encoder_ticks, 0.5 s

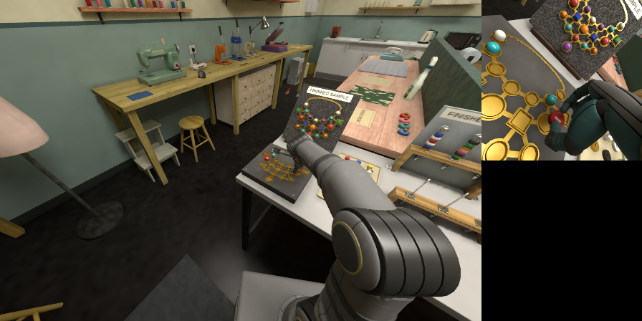R joints -23 6 -16 105 -33 45 62, 526 0 55, 0 0 -100, 82 -58 0, 10, tips 15 23 91, 15 53 92, 6 38 52. Torso joints 407. Base. Head 8 42. Camera 39 171 528, 73 10 -68, 14 -99 0
1782,2116,1863,3245,1670,2557,2754,10,15,23,91,15,53,92,6,38,52,407,0,0,2048,2139,2525

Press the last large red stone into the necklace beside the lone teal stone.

1779,2128,1860,3268,1654,2527,2781,0,17,46,78,19,32,78,6,37,53,407,0,0,2048,2139,2525
